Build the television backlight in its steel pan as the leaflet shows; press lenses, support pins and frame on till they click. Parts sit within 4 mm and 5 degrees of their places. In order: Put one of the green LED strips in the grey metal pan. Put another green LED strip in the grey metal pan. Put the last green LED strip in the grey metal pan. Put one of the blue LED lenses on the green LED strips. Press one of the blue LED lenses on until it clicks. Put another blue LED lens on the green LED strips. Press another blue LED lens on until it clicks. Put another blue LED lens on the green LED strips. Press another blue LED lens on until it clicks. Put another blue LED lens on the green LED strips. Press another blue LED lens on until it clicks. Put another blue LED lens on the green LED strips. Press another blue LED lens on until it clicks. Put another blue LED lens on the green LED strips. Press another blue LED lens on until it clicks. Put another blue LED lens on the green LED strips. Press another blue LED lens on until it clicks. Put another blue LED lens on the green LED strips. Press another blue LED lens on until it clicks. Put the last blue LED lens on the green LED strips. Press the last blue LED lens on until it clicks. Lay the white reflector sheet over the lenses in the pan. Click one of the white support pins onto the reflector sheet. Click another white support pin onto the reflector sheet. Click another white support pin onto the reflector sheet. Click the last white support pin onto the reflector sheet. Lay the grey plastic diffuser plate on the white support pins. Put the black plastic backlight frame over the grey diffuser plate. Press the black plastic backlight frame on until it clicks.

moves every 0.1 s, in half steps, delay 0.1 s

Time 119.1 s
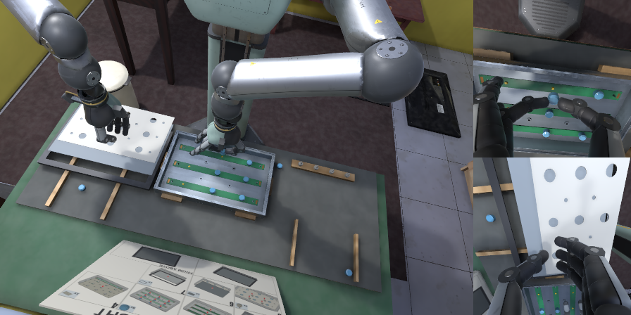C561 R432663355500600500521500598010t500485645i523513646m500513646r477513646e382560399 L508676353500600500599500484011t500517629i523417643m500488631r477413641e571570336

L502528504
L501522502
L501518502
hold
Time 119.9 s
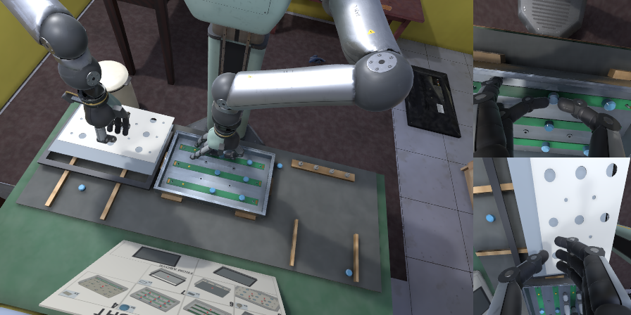C561 R432663354500600500521500598010t500485645i523513646m500513646r477513646e382560399 L508682353499600500599501484011t500517629i523417642m500488631r477413641e571576335

hold
Lt500502500m500498500r500501501
Lm500498500r500501501
Lt500504500i500499499m500496500r500499500
Lt500506500i500493496m500492500r500497498
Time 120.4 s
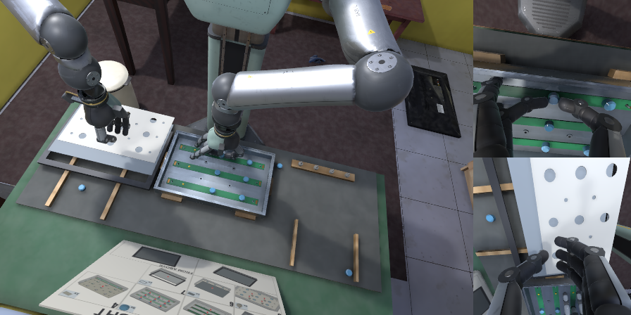C561 R432663355500600500521500598010t500485645i523513646m500513646r477513646e382561399 L508682353499600500599501484015t500519629i523417642m500486631r477413641e571576335

Li500487492m500492500r500490493
Lt500503500i500487492
Li500487490
Li500492494r500496496
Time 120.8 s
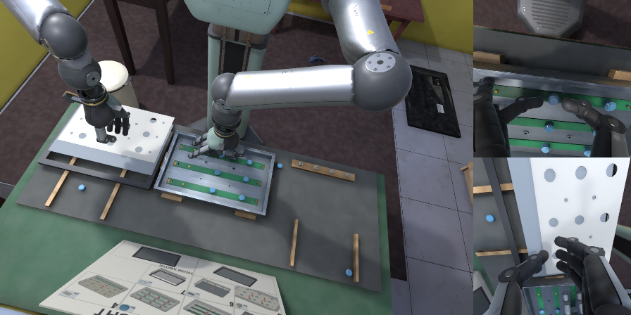C561 R432663354500600500521500598010t500485645i523513646m500513646r477513646e382561399 L508682353500600500599500484027t500524629i523406636m500479631r477406636e570576335

Lr500496497
L498492501r500496497
L493486503r500495496
L483492506
